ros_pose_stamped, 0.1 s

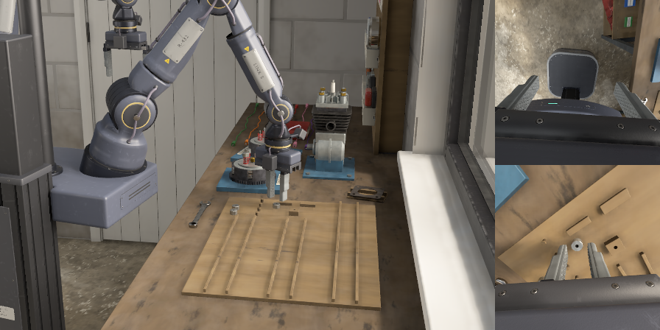R 199 -532 45, 0 0 -100, -33 -95 0, 29. L 377 -20 291, 0 0 -100, 0 -100 0, 110. Base. Camera -1390 -1011 668, 90 31 -31, 33 -94 0
right_pose: {position: {x: 0.1992, y: -0.5322, z: 0.0446}, orientation: {x: -0.986, y: 0.165, z: 0.001, w: 0.001}}
right_gripper: {position: 0.0287}
left_pose: {position: {x: 0.3772, y: -0.0199, z: 0.2911}, orientation: {x: -1.000, y: 0.000, z: 0.001, w: 0.001}}
left_gripper: {position: 0.1100}
base: {forward: 0.0000, left: 0.0000, turn_left: 0.000}

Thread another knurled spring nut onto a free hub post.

right_pose: {position: {x: 0.1987, y: -0.5324, z: 0.0407}, orientation: {x: -0.986, y: 0.166, z: 0.001, w: 0.001}}
left_pose: {position: {x: 0.3773, y: -0.0202, z: 0.2911}, orientation: {x: -1.000, y: 0.000, z: 0.000, w: 0.000}}
base: {forward: -0.0001, left: -0.0001, turn_left: 0.000}
